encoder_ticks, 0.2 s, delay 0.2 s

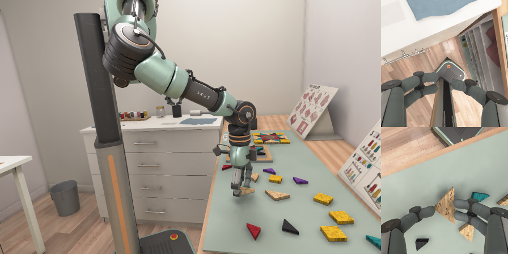R joints -30 49 90 49 -61 -44, 258 -501 45, 0 0 -100, 72 69 0, 31, tips 0 -25 130, 12 23 131, -12 23 131. L joints -24 39 134 36 -101 152, 287 315 211, 1 0 -100, 58 -81 1, 22, tips 0 20 130, 12 -19 131, -12 -19 130. Torso joints 919. Base. Camera -45 -1009 390, 29 93 -24, 94 -32 -8
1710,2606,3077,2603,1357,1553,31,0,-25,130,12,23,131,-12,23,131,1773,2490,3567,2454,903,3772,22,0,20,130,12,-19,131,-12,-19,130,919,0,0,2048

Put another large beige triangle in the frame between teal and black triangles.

1859,2450,3085,2448,1201,1743,16,0,-20,127,12,18,129,-12,18,129,1773,2490,3567,2454,903,3772,22,0,20,130,12,-18,131,-12,-18,130,919,0,0,2048
